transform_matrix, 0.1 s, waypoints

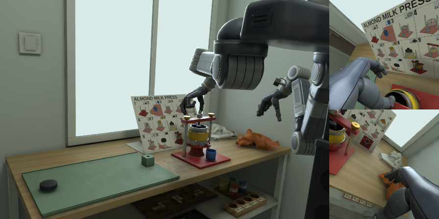R 416 -349 222, 0 0 -100, 100 1 0, 96, tips 15 -12 123, 21 106 124, 4 106 125, -13 107 122, -28 104 102. L 629 -61 211, 0 0 -100, -64 -77 0, 52, tips 16 -14 124, 24 -81 126, 6 -82 125, -10 -40 66, -21 -39 60. Base. Camera -410 696 452, 85 -49 -18, -49 -87 6
right matrix: -0.008 1.000 -0.002 0.416 1.000 0.008 0.003 -0.349 0.003 -0.002 -1.000 0.222; gripper: 0.096; thumb: 0.015 -0.012 0.123; index: 0.021 0.106 0.124; middle: 0.004 0.106 0.125; ring: -0.013 0.107 0.122; little: -0.028 0.104 0.102
left matrix: 0.767 -0.641 -0.003 0.629 -0.641 -0.767 0.001 -0.061 -0.003 0.001 -1.000 0.211; gripper: 0.052; thumb: 0.016 -0.014 0.124; index: 0.024 -0.081 0.126; middle: 0.006 -0.082 0.125; ring: -0.010 -0.040 0.066; little: -0.021 -0.039 0.060
base: 0.000 0.000 0.000

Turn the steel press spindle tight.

right matrix: 0.000 1.000 -0.001 0.416 1.000 0.000 -0.001 -0.348 -0.001 -0.001 -1.000 0.222
left matrix: 0.765 -0.644 0.000 0.584 -0.644 -0.765 0.002 -0.073 -0.001 -0.001 -1.000 0.210; gripper: 0.054; thumb: 0.015 -0.012 0.124; index: 0.024 -0.082 0.126
base: 0.000 0.000 0.001
